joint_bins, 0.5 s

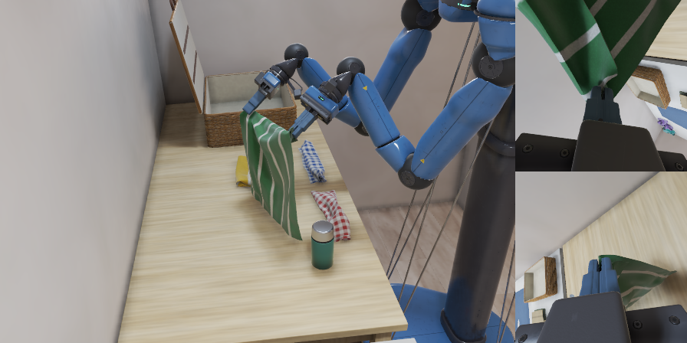R joints 12 15 126 30 -93 22, 594 -213 333, 73 36 -58, -6 -81 -58, 4. L joints -50 19 124 -59 -109 -112, 485 10 355, 75 37 -55, -63 66 -42, 3. Torso joints 716. Base. Camera 656 1139 926, -5 -85 -52, -99 9 -6

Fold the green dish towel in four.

107 140 82 103 145 126 15 160 124 106 168 144 139 0 128 128 128 128
